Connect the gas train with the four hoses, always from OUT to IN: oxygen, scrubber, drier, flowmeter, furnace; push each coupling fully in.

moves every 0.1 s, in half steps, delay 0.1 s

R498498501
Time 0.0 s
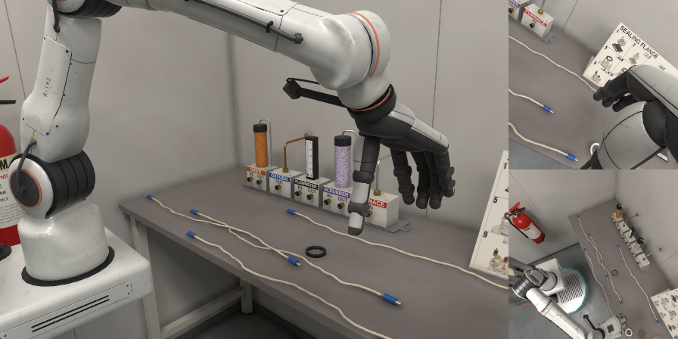C516 R553564412500600500577500564136t521485675i530648677m506649678r482650673l460647646e439470424

B504502500
B513508500
B525516500
B536523500
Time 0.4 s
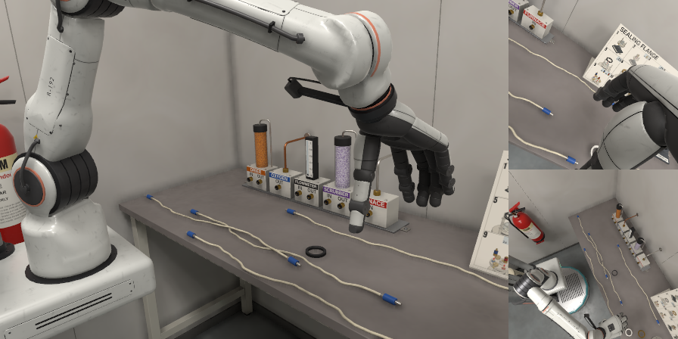C516 R554564415500600501577499564136t521484675i530648677m506649678r482650673l460647646e440470427

B544528499
B549532499
B550533500
B548531500
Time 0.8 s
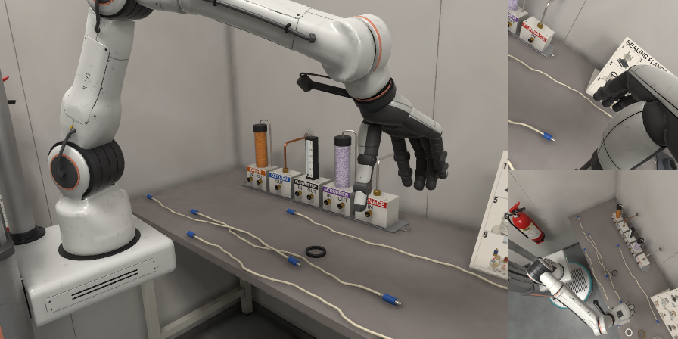C516 R561564438500600500577500564136t521484675i530648677m506649678r482650673l460647646e446470447

B542527500
B533521500
B522514500
B510506499
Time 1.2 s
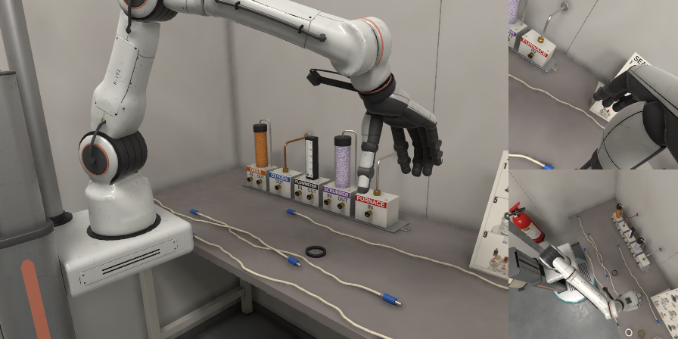C516 R567564458500600500577500564136t521484675i530648677m506649678r482650673l460647646e453470468

hold
hold
hold
hold
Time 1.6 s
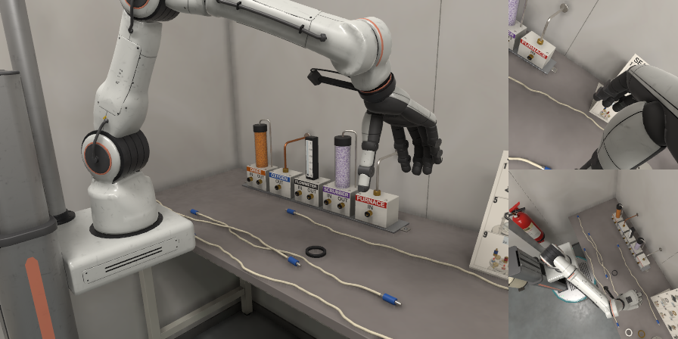C516 R568564458500600500577500564136t521484675i530648677m506649678r482650673l460647646e454470471

hold
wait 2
Ri499500500m500495500
Ri496500500m500466495r500478502l501493503
Ri494500500m501428470r500439488l503462509
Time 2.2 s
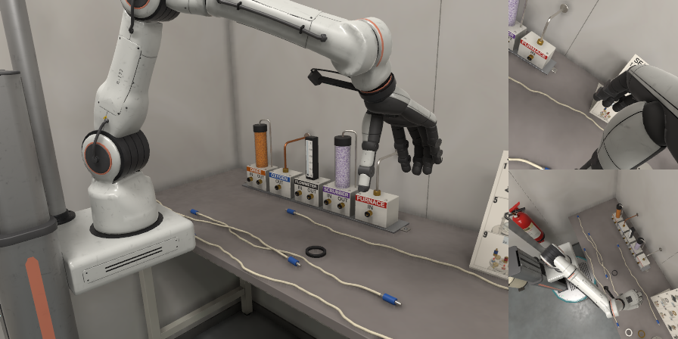C516 R568564458500600500577500564136t521485675i530649677m506648678r482650673l460647646e454470471

Ri493500499m502427443r503413448l509419487
Rm503455440r504435425l509418448
Rm502484464r503472443l505453435
Rm501496488r501497476l501490458
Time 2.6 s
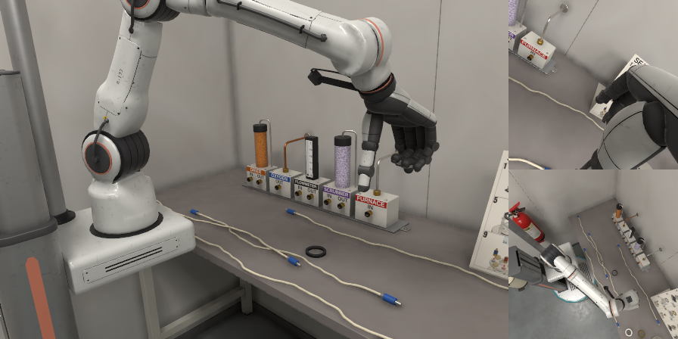C516 R568564458500600500577500564100t521484675i522644678m508566623r485559623l468564632e454470471

Rm500498493r500500496l501503483
Rt500501500i499500500r500501494l501502493
R492506517497504503500t500507501i500495500
R486516537493510508500t500512501i500490500
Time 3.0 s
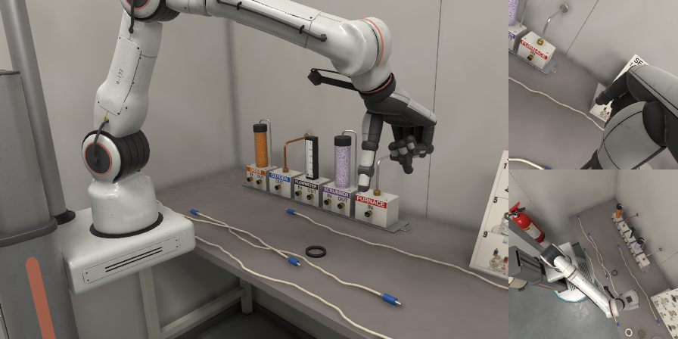C516 R568564458500600500577500564096t522485675i521643678m508562607r486556598l470555586e454470471

R480526562487514510500t500516501i500489500
R473536580483516510500t500513500i500489499
R468540589481516506500t500513500i500489500
R465540593484516503500t500513500i500488500
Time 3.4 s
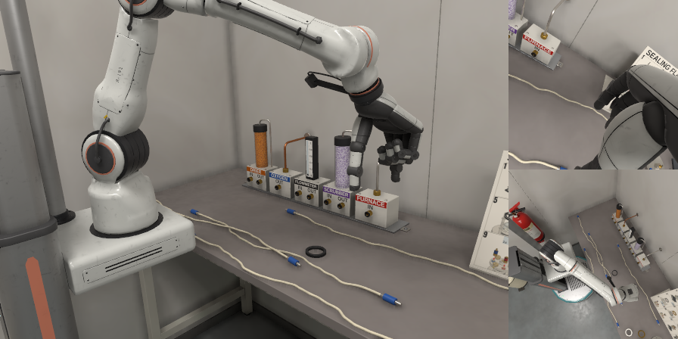C516 R564570470492599492583511555073t522502677i521630678m508562606r486557594l470556585e450468477

R463540593487514499500t500513500i500487499
R462540592489512496500t500511500i500488495
R462540592492510493500t500509496i500488486
R463540589497508488500t500509489i502488480
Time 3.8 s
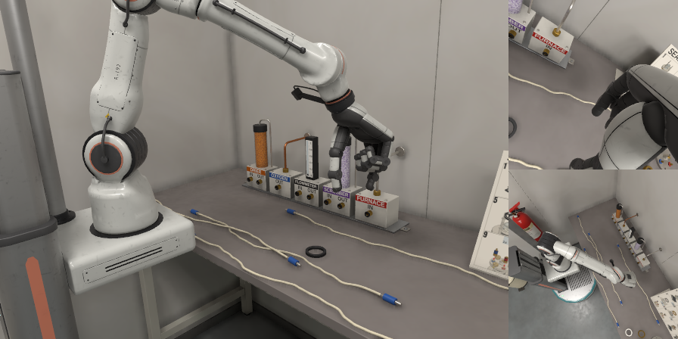C516 R556579490490598482588517544049t522517677i521613676m508562606r486557594l470556585e443465484

R461542590501506488500t501510483i502490485
R461542588505504487500t500506487i502490493
R464542584508502488500t500504491i501491499
R467540577511502491500t501507494i501494500
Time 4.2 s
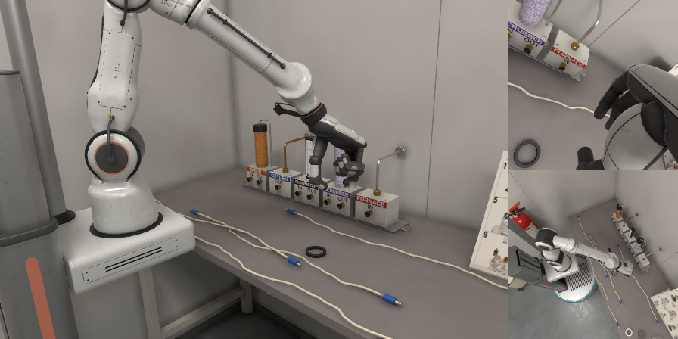C516 R549589510498598481591510539029t523530661i524598657m508562606r486557594l470556585e438464488

R471534566515502493500t502511496i501496500
R477526550514502496500
R482520539512502497500t500496501i500498499
R483520536512502497500t500502498i501492497m500500497r500501497l500500498
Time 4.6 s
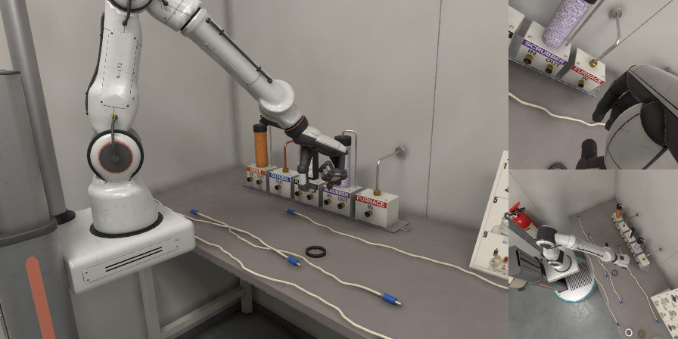C516 R544596524503599489592501539016t524539655i525592657m508561606r486557594l470556585e438464491

R481524541512500497500t500501499i499500500m500501500r500500499l501500500
R475532557517500499500t501505498i500499499
R470542570524502500500t500503500i499503501m500500502r500500501l500500501
R469544573528500505500
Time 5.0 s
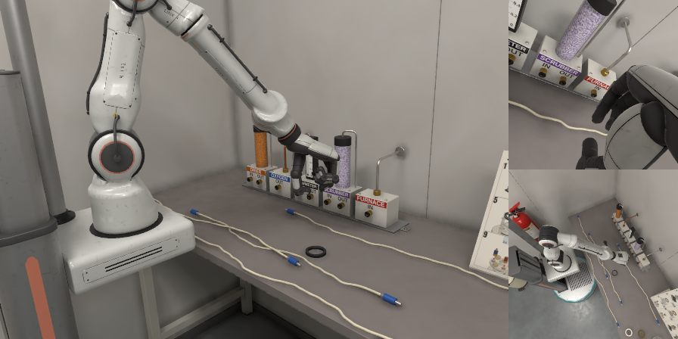C516 R540602535505600498592496539015t524540654i525590656m509562605r486557593l470556584e440465493

R470542569530500508500
R470546570532500512500
R471550568533502516500
R477548561535502519500
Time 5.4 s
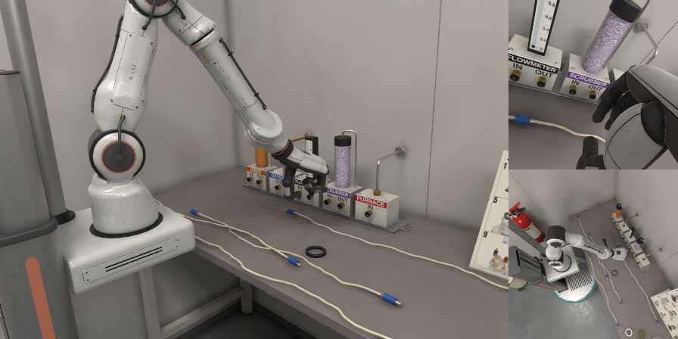C516 R534611551500598519593493537013t524542654i525590656m509562606r486557594l469556584e449468498

R482546552534502522500
R486538537527502521500
R491530524521504517500
R496518511513504509500
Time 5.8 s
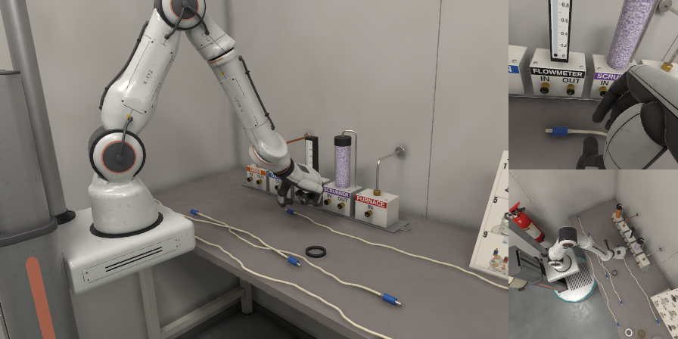C516 R529621564487591540594498535013t524542654i525590656m509562606r486557594l469556584e462475503

R499506503
hold
hold
hold
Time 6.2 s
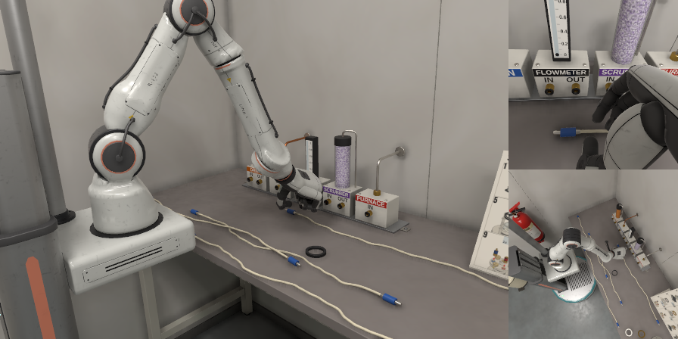C516 R529623566484588545594500533013t524542654i525590656m509562606r486557594l469556584e465477504

hold
hold
R498498496
hold
R499498498
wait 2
R497504517
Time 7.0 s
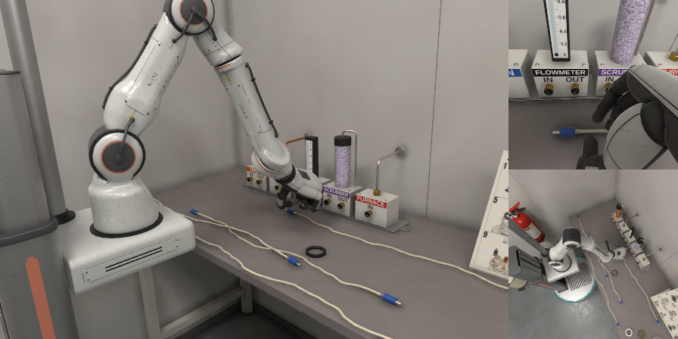C516 R529623566484588545594500533013t524542654i525590656m509562606r486557594l469556584e465477504

R493512534
R493522543
R494526540
R493532529
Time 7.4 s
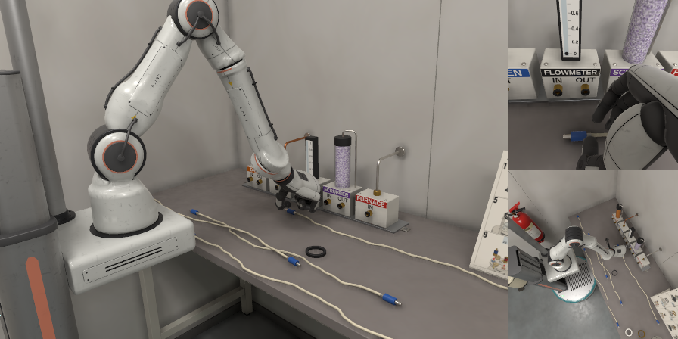C516 R528627573484588545594500533013t524542654i525590656m509562606r486557594l469556584e467480508

R495534518
R498530505502502499500
R500524500
R499514498
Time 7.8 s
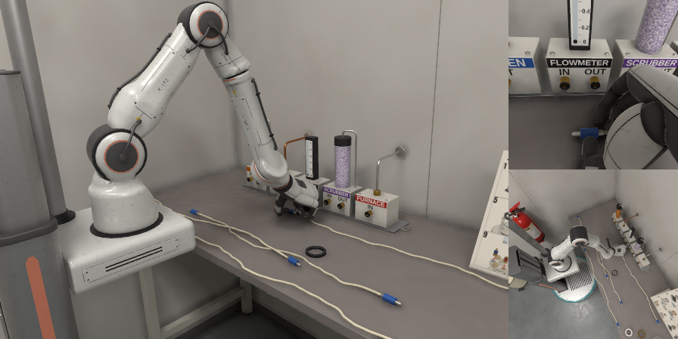C516 R527634577484587546594500533013t524542654i525590656m509562606r486557594l469556584e471485513

hold
Rt500505501i500496501
hold
Ri501496500
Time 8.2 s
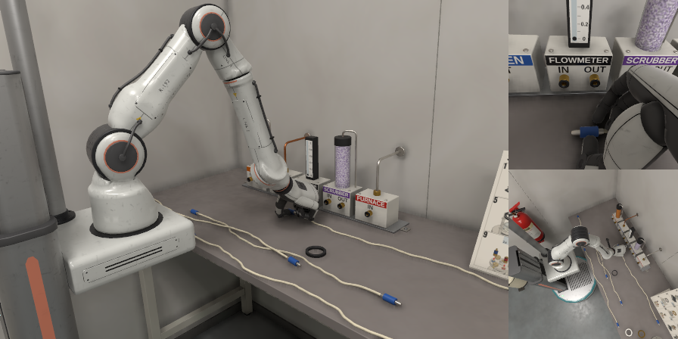C516 R528635577484587546594500533009t525544654i525588656m509561606r486557594l469556584e473486513

Rt499503500i500495500
Ri500495500
Rt499502500i500495500
Rt500502498i501496498m500501499
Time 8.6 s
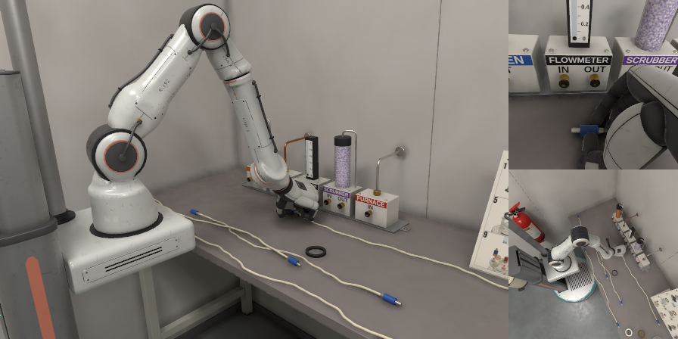C516 R528635577484587546595500533003t525548655i525584657m509561605r486557594l469556584e473486513

Rt501513494i503488493m500500496r500501497l501500497
Rt502522488i504480487m500500495r500500496l501501496
Rt502524487i504478487m500500495r500500496
Rt502525487m500500495r500500496l501501496
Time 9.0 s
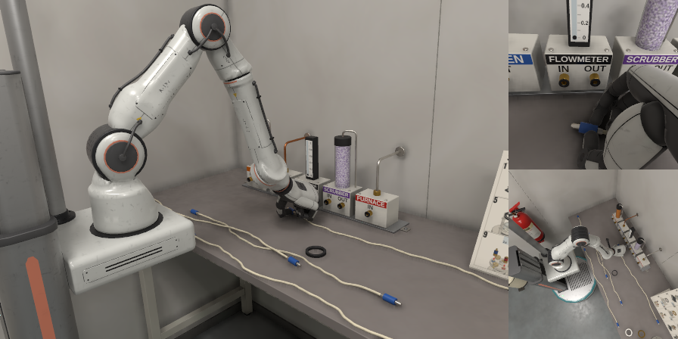C516 R527635577484587546595500533000t526550653i529580654m509561601r486557590l470556581e473486514

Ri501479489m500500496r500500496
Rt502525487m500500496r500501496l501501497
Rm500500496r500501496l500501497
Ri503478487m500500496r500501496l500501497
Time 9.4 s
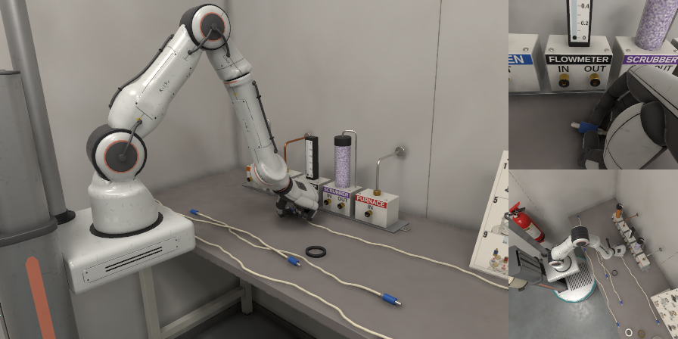C516 R527635577484587546594500533000t526551654i528580655m509562596r486558586l470558577e473486514

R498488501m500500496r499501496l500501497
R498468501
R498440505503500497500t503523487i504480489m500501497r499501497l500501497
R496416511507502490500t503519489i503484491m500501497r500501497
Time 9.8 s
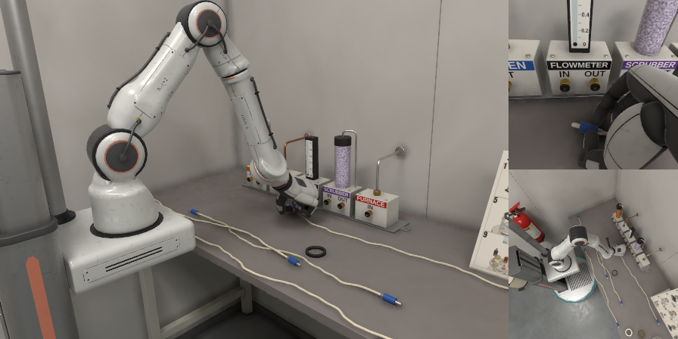C516 R527630577484587546595500533000t525551654i526580655m509562591r486559581l469559574e471484513

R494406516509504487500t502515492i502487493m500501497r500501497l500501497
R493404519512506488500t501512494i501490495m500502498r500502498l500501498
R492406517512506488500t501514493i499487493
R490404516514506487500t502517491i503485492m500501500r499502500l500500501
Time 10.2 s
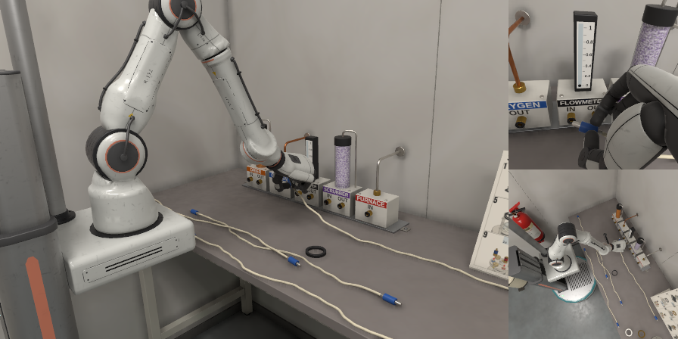C516 R527610581495585553595488528000t525551654i526580655m509564587r486560578l469560571e457474508

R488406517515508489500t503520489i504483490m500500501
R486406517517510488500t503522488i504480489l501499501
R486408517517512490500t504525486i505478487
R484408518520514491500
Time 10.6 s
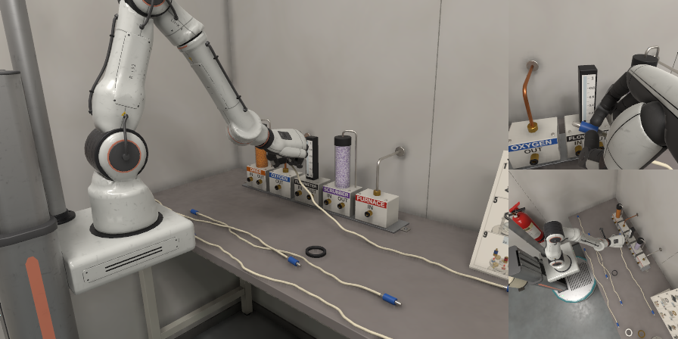C516 R525589586507578562595476520000t525551654i526580655m509564588r485561579l468560572e443467501

R481410517521516493500t504527485i505476486
R477414517522518495500
R474424516523520496500
R474438516521522502500
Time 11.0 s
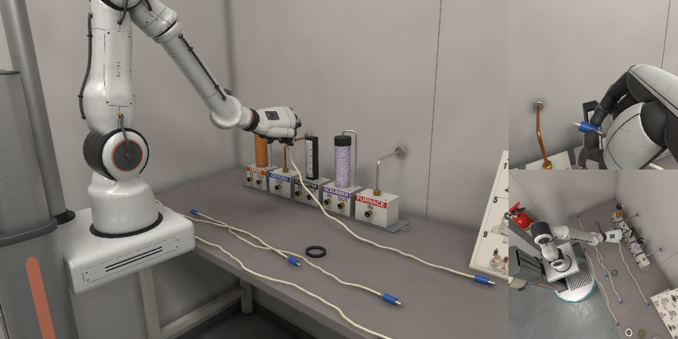C516 R521569590520567571595470503000t526551654i526580656m509564588r485561579l469560572e429463493

R475454513518522505500
R477466513517520508500
R478478510516522510500
R478488510512522512500
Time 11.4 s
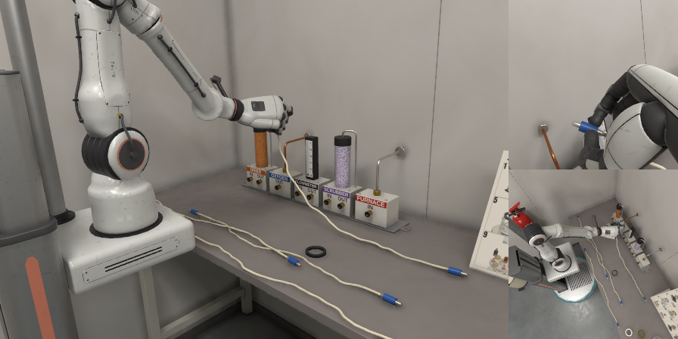C516 R517559593529558576595475482000t526551654i526580656m509564588r485561579l469560572e422462488

R478500510509522516500
R478508510506524519500
R479520507505524522500
R479528507504524524500
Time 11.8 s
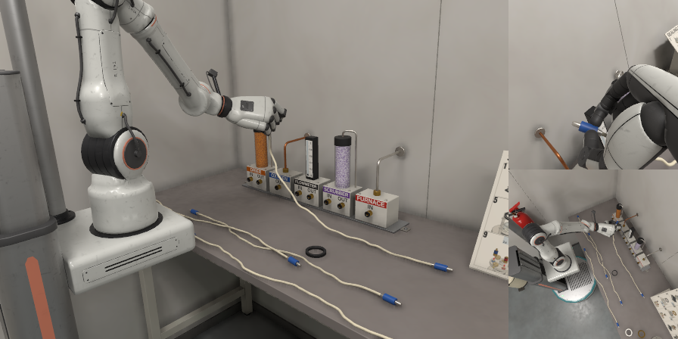C516 R512559595536557574593488464000t526551654i526580656m509564588r485561579l469560572e421462488

R482536508501524526500
R482544508498524529500
R484550507498524529500
R485556507495524528500
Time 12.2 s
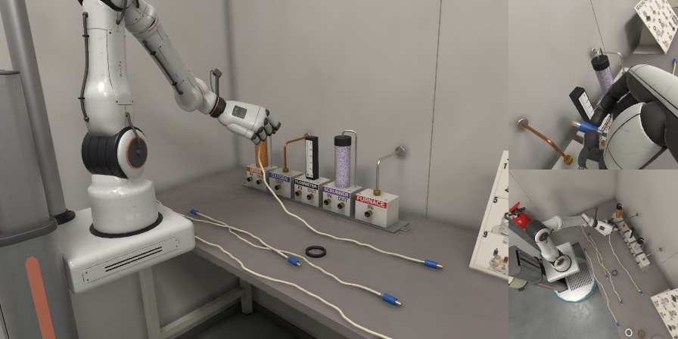C516 R508568597537563568585507447000t526551654i526580656m509564588r485561579l469560572e423463494

R485564507493524529500
R488570508493524529500
R490576507493522527500
R492584506489520525500
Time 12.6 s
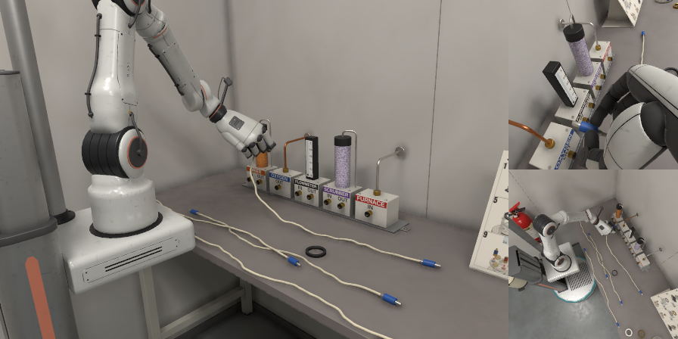C516 R505583598535573559570521432000t526551654i526580656m509564588r485561579l469560572e427465506

R494590507488514521500
R495594509486504513500
R497592508485498507500
R499594507485498507500
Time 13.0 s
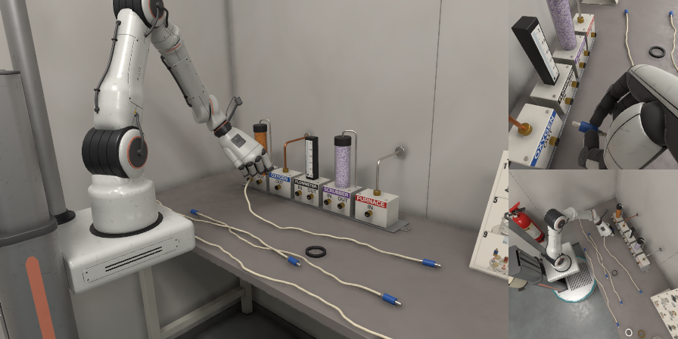C516 R503604600529582549562523425000t526551654i526580656m509564588r485561579l469560572e433472522

R504590509487500506500
R507580510488500503500
R513562514493500503500
R520530520
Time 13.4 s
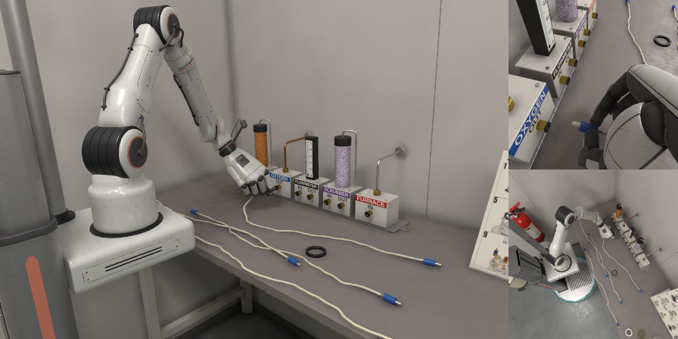C516 R504624602526588540561517423000t526551654i526580656m509564588r485561579l469560572e439483538

R520508515500500500500
R509500505
Rt504525486i505477487
R499496498t503521489i504481490m500500499r500501499l500500499
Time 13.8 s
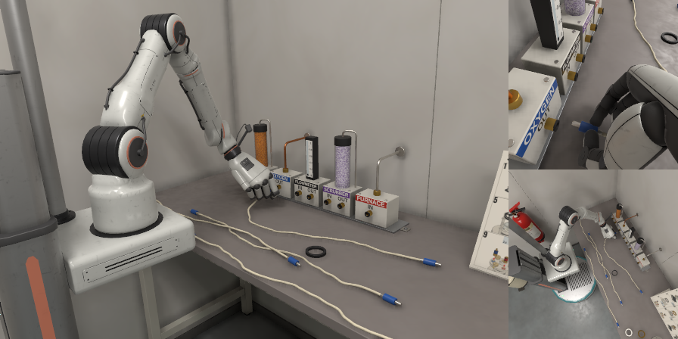C516 R507627605526588539561517422000t526551654i526580656m509564588r485561579l469560572e442487542

Rt502517491i503485492m500501497r500502498l500501498
Rt502513494i502489495m500501498l500501499
R500498500m501500500r500500499l501500500
R501496508502496499500t502513494m500499502r500499501l501499501
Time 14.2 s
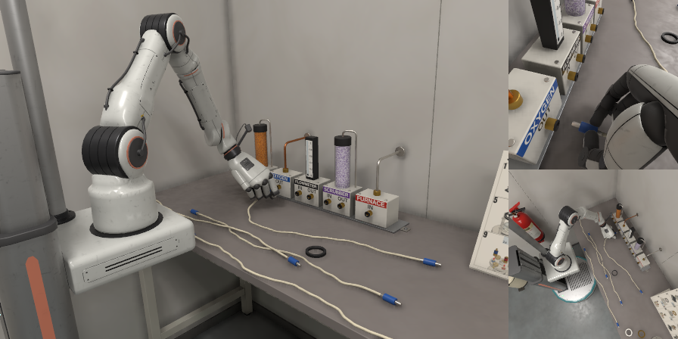C516 R507627605526588540561517422000t526551654i526580656m509565586r485563577l468561570e442487542

R502496514500494500500
R505496515499494498500
R506498513
R502498505
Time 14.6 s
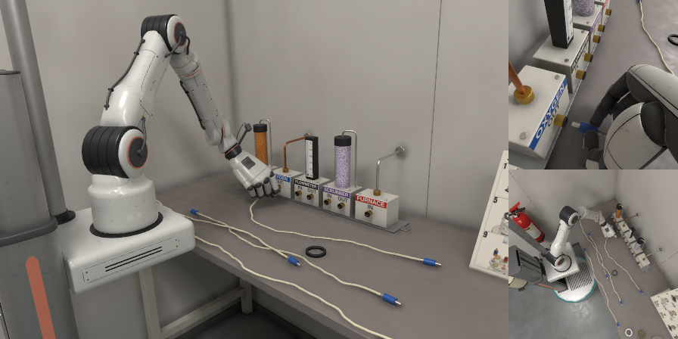C516 R508627609525588540564516425000t526551654i526580657m509564588r486561578l468560571e442488543

hold
hold
hold
R505496502
R511496504500502500500
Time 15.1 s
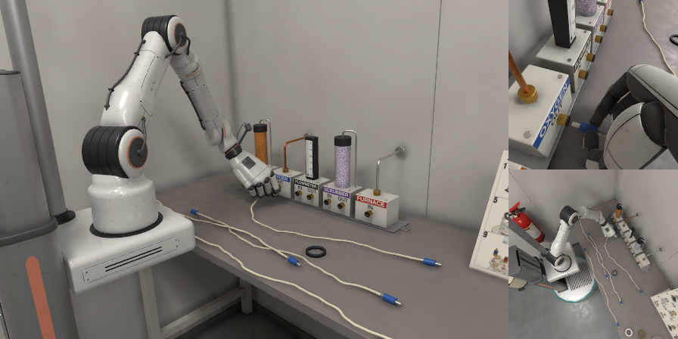C516 R508627609525588541564516425000t525551654i526580657m509564588r486561578l468560571e442488543

R511496504
R509494505501504502500
R507492506501508502500
R509492505498512501500t503516492i503486492m500500501r500500501l501500501
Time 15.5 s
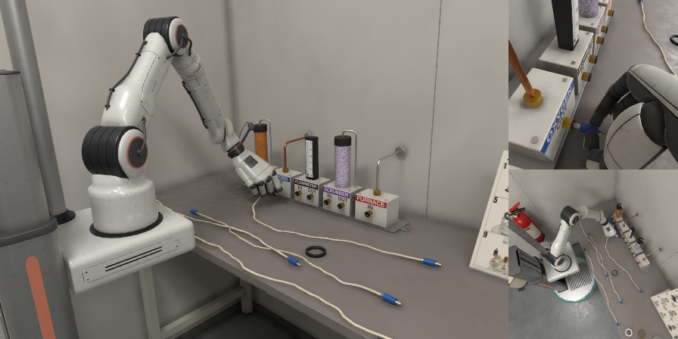C516 R510626611526588540562517423000t524551654i526580657m509564588r486561578l468560571e443489544

R510492508498516501500t504518491i503484491
R513494509499520503500t505521489i504481489
R516494510499520503500t507524487i505479488
R517494508498516501500t507527485i505477486
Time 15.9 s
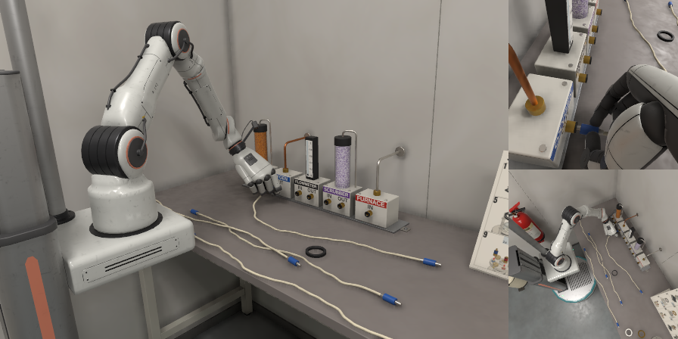C516 R511626612529589535552516416000t522551655i526580656m509564589r486561580l469560572e444492546

R517496508500510500500t507527485i506475484
hold
hold
hold
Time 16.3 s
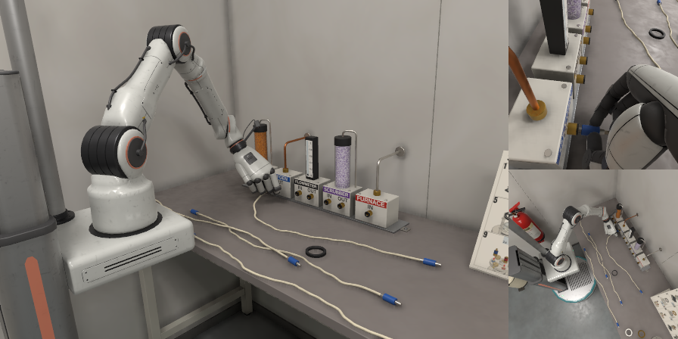C516 R512626612531589533547516413000t520551655i526580657m509564589r486561580l469560572e444494548

R513496505502502504500
R516496506504504505500
R517496508505506506500
R517496508505506506500
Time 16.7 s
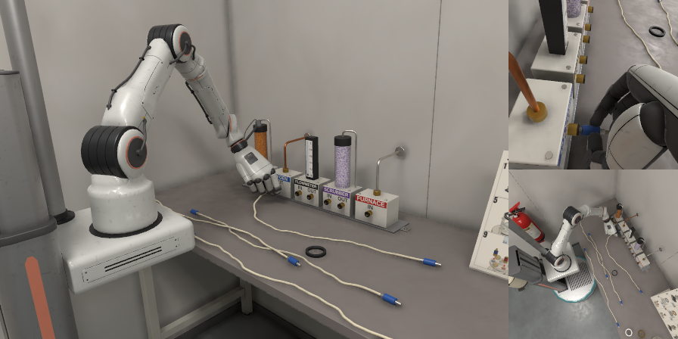C516 R512626612529589534545518413000t519551654i526580657m509564589r486561580l469560572e445494548

hold
hold
hold
R517496508499504498500
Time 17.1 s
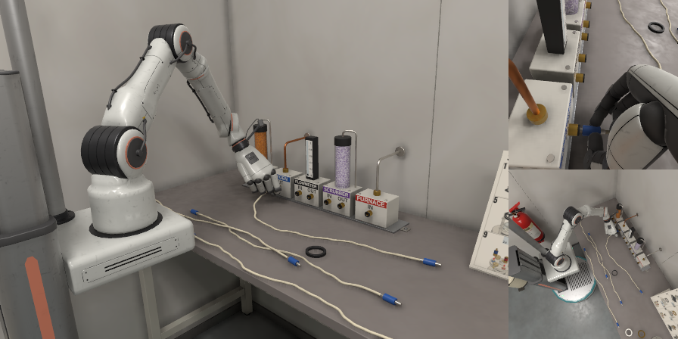C516 R512626612528590535544520412000t518551654i526580657m509564589r486561580l469560572e446493547

R518496510497504497500
R518496510495504498500
R518496510497506497500
R515498509498504496500
